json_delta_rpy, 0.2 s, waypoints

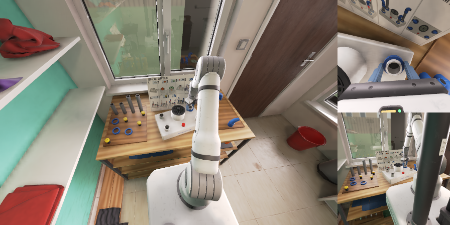R 621 -181 86, 1 0 -100, 45 -89 0, 57. Base. Head -12 49. Camera 0 134 790, 65 -13 -75, -20 -98 0

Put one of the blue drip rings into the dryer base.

{"arm": {"position": {"x": 0.2, "y": 0.0, "z": -1.3}, "grip": 0.42}, "base": {"forward": 0.2, "left": 0.0, "turn_left": 0.0}, "head": {"pan": 0.9, "tilt": -0.4}}
